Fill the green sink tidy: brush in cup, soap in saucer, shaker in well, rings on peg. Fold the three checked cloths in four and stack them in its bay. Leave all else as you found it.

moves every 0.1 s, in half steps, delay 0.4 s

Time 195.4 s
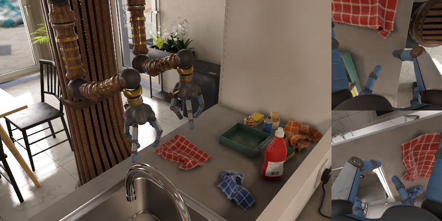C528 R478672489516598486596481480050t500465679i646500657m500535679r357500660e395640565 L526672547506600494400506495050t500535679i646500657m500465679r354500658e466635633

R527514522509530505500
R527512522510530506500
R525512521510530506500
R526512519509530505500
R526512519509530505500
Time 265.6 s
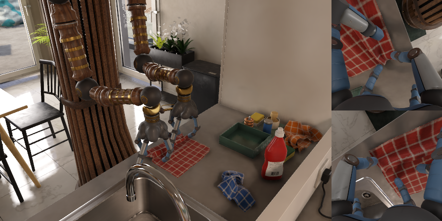C528 R487689492500600500589500454069t500456679i646500658m500544679r354500657e407638557 L521688535500600500411500546039t500528678i637500664m500469678r362500664e469632625

R512500486500506500500t500505499i499500501m500493498r501500500 L535500462500508500500
R512500486500508500500t500496503i502500498m500506504r497500497 L533500461500508500500
R511500488500508500500r498500499 L532498463500508500500
R507502492500506500500 L525504475498506499500
R504506497i503500497 L512516491
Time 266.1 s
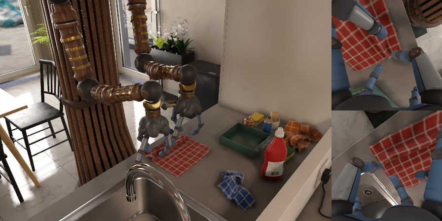C528 R489683490501600500587499451036t500471677i644500659m500527676r356500659e410637554 L526683528500600500413500550044t500531679i646500657m500468679r357500660e473627615

R501510503 L501526503e496498495
R500512504 L498528503
R499512502 L494520506
R499508502 L489508512
R501504503 L484502516
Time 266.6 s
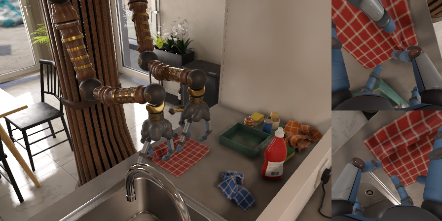C528 R491685487500600500584500446043t500469679i643500660m500531679r354500657e412636553 L533686521499600500416499554044t500531679i646500657m500468679r357500660e476623609

R500504504 L483500518
R500506504 L483498518
R499506502 L485500519
L488500514
R499500502
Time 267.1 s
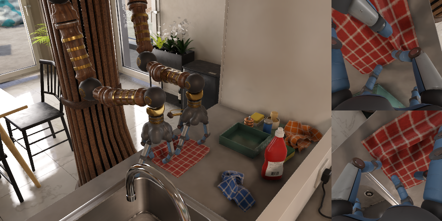C528 R491688487500600500584500446043t500468679i644500660m500531679r354500658e412636553 L531690523500600500416500554044t500531679i646500657m500468679r357500660e475624611

hold
hold
hold
R500486504t500495500m500505500 L501484503t500501500
R500472504t500494500m500506500 L502470501
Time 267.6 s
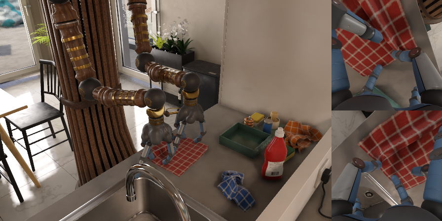C528 R491689487501600500584500446043t500468679i644500660m500531679r354500658e412636553 L527690526500600500416500554044t500531679i646500657m500468679r357500660e473627615

R501468503 L502466501
R498472503 L498470503
R484484516 L484482516
R469496531 L467494530
R462500539 L456500537
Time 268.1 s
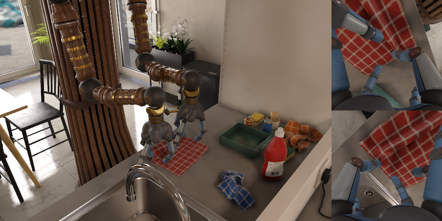C528 R491686487501600500584499446052t500464679i644500660m500536679r354500658e412636553 L527686526500600500416500554044t500532679i646500657m500468679r357500660e473626614

R466502536 L460502535
R481512522 L477512521
R496520507 L493522508
R502524501 L499526502
R500522500 L500522500
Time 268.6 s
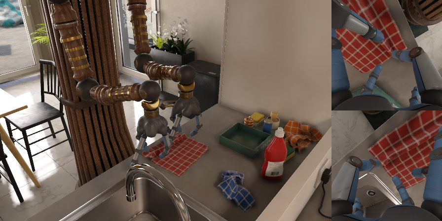C528 R486683492501600500584499446055t500463679i644500660m500537679r354500658e407638557 L521683531500600500416500554045t500532679i646500657m500468679r357500660e470630621

R498516503 L499516502
R498508503 L500510504
R500506504 L500506504
R501506503t500499500m500501500 L500506504t500502500m500497500
L501504503
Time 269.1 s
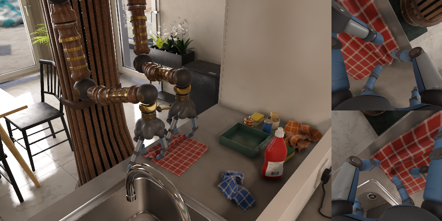C528 R483689495500600500584500446055t500463679i644500660m500537679r354500658e403639559 L518689533500600500416500554045t500532679i646500657m500468679r357500660e469631624

Rt500498500m500502500 L502500501t500502500
R502500501t500498500 L502500501t500505500m500495500
Rt500497500m500502500 L502500501
Rm500503500 L502500501t500508500m500492500
R501498503t500498500m500504500 L502500501
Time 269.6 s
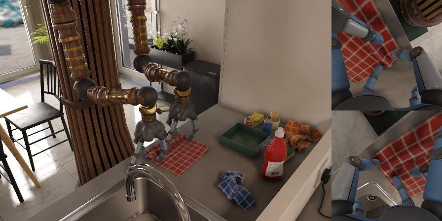C528 R483690495501600500584500446056t500462679i644500660m500538679r354500658e403639560 L519690533500600500416500554047t500534679i646500657m500467679r357500660e469631624

R502498501m500504500 Lt500508500m500491501
Rt500498500m500504500 L502498501t500507500m500491501
Rt500499500m500502500 Lt500508500m500491500
R501498503t500498500m500502500 L502500501t500505500m500490500
R502498501 L503500502t500501500
